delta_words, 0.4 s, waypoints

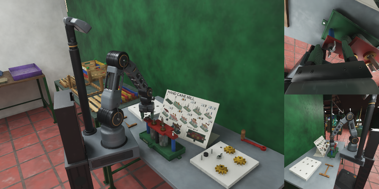R -17 752 1336, 1 100 0, 96 -1 -29, 56. Base. Camera 918, -3 40 92, 100 7 0

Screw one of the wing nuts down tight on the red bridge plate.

R right 0 ccw 52
